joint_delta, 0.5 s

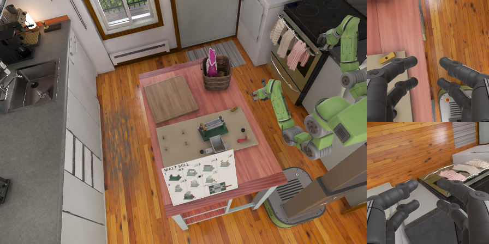R joints 5 32 52 55 119 149 128, 679 -247 370, 43 -3 -90, 87 -24 43, 27, tips 18 -21 146, 18 21 147, -18 21 146, -18 -22 147. L joints 6 -19 60 86 48 -127 120, 538 232 178, 42 0 -91, -16 -98 -7, 31, tips 18 24 146, 18 -23 146, -18 -23 147, -18 23 147. Torso joints 829. Base. Camera -295 870 1439, 54 -6 -84, -26 -96 -10

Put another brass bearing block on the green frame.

R500504502495498503497500 L601724388280588426133500 T497 B500500500
